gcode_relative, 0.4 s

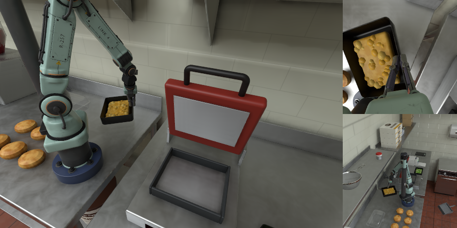R 249 156 151, 7 33 -94, 98 -21 0, 3. Camera 135 -525 554, 35 75 -56, 92 -39 5

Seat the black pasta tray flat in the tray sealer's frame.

G91 G1 X10.9 Y-60.3 Z46.9 A-0.2 B0.4 C-20.5 S0.0
